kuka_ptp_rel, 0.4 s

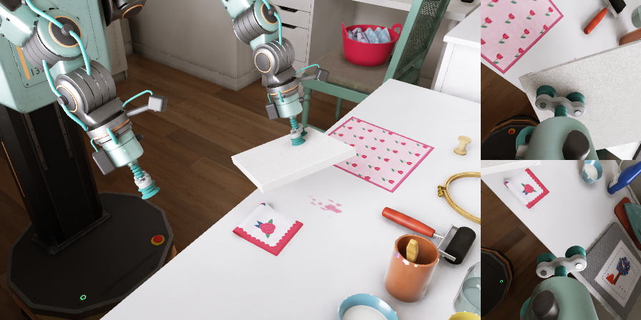R joints 142 5 22 110 17 -5 119, 594 -142 189, 47 9 -88, 81 -44 39, 40. L joints 131 -2 1 95 1 -12 29, 658 230 127, 41 1 -91, 43 -88 18, 0. Torso joints 559. Camera 1056 -464 647, -51 62 -59, 78 63 0

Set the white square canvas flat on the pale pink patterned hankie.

R: PTP_REL {A1 0.95, A2 0.72, A3 -0.40, A4 1.18, A5 -0.03, A6 0.53, A7 -0.37}
L: PTP_REL {A1 1.15, A2 6.99, A3 -5.55, A4 0.41, A5 0.02, A6 5.28, A7 -1.01}
